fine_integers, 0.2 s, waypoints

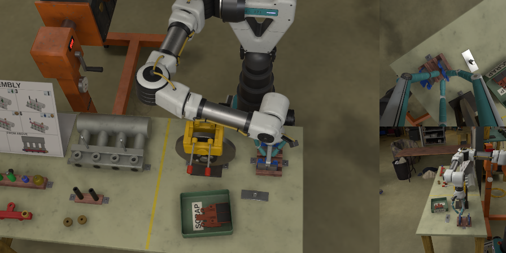R 444 75 876, 0 1 -100, 51 -86 -1, 20, tips 0 -17 199, 14 8 199, -14 8 199. Camera 1211 54 2319, -50 -16 -85, -17 98 -8
44401,7524,87624,-30242,-8290,14,2019,0,-1662,19923,1415,806,19935,-1431,837,19948

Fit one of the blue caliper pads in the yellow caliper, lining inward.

44403,7508,86173,-30227,-8370,21,1961,0,-1580,19973,1453,869,19974,-1462,779,19934
